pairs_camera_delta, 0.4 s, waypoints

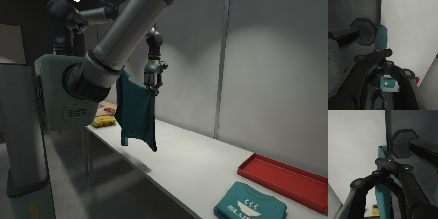R -50 -89 767, -2 98 21, -74 13 -66, 0, tips 0 2 141, 23 -6 142, 0 16 150, -23 -6 141. L -266 -274 980, -2 98 21, 75 -13 65, 0, tips 0 -2 142, 23 8 141, 0 -16 149, -23 7 141. Base. Camera 533, 1 -98 -22

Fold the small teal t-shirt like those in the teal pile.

R: position x=-12 y=-3 z=-12 rotation rx=+0.6 ry=+0.1 rz=-0.6 thumb thumb_x=+0 thumb_y=+12 thumb_z=-7 index index_x=+0 index_y=+0 index_z=+0 middle middle_x=+0 middle_y=-23 middle_z=-9 ring ring_x=+0 ring_y=-1 ring_z=+0 | L: position x=-13 y=-3 z=-13 rotation rx=+0.6 ry=+0.2 rz=-0.6 thumb thumb_x=+0 thumb_y=-15 thumb_z=-10 index index_x=+0 index_y=+0 index_z=-1 middle middle_x=+0 middle_y=+21 middle_z=-8 ring ring_x=+0 ring_y=-1 ring_z=+0 | base forward=-66 left=+1 turn_left=+0.1
